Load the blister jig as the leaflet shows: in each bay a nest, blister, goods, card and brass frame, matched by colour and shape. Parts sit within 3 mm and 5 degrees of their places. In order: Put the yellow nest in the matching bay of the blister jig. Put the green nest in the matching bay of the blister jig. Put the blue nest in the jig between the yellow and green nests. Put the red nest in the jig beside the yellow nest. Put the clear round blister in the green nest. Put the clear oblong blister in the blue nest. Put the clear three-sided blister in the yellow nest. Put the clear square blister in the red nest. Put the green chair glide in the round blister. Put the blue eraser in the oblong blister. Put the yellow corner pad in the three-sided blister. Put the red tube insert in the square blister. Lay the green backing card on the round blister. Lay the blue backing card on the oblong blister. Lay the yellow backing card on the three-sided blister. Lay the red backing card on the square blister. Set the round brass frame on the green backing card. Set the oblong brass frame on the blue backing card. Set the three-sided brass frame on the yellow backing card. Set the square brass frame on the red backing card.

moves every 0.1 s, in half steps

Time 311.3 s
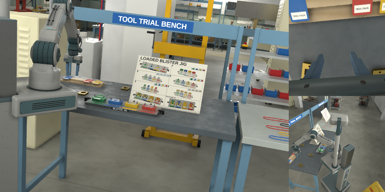C515 R395626802500600499597500477056e390518729

R438514607
R445518597
R461522571
R477522545
R490514522
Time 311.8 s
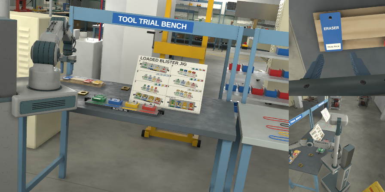C515 R382631824500600499597500477056e385545740

hold
hold
hold
R500522500
R497542501
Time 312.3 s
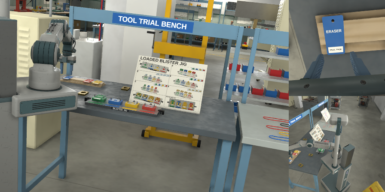C515 R381633825500600500597500477056e385548741

R497546501
R500536500
R500520500
hold
R500500500
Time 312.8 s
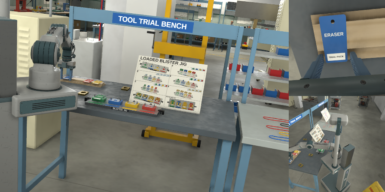C515 R381641825500600500597500477056e385553742

hold
R501500498500500500484
hold
R500498500
hold
